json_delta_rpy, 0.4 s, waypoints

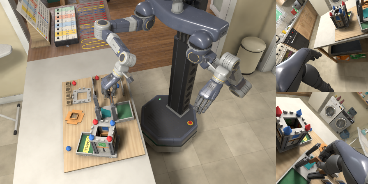R 554 18 227, 2 -2 -100, 95 -32 2, 2, tips 15 39 125, 21 56 125, 4 54 125, -13 50 122, -28 52 109. L 275 411 279, 0 0 -100, -100 0 0, 96, tips 15 12 123, 21 -106 124, 4 -106 125, -13 -107 122, -28 -104 102. Base. Camera 970 745 1219, -41 -49 -77, -74 67 -3

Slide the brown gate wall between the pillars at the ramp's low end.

{"right": {"position": {"x": 0.0, "y": -0.4, "z": -72.5}, "rotation": {"roll": 0.1, "pitch": 0.3, "yaw": 0.3}, "grip": 0.00, "thumb": {"thumb_x": -0.7, "thumb_y": 12.8, "thumb_z": -4.3}, "index": {"index_x": -0.6, "index_y": -7.8, "index_z": -2.9}, "middle": {"middle_x": 0.1, "middle_y": -1.3, "middle_z": -0.5}, "ring": {"ring_x": 0.0, "ring_y": -2.2, "ring_z": -1.2}, "little": {"little_x": 0.1, "little_y": 0.3, "little_z": -0.7}}, "left": {"position": {"x": -0.1, "y": -0.2, "z": 0.0}}, "base": {"forward": 0.0, "left": -0.1, "turn_left": 0.0}}
